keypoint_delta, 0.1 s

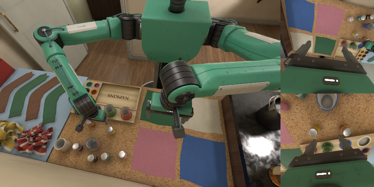R -249 700 255, 0 100 0, -98 0 19, 78. L 78 442 173, 0 100 0, -98 0 18, 110. Base. Camera 817, -2 85 53, 100 3 0

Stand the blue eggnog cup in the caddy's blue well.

R485501459500499499500499499 L500500500500499500500500500 B500500500
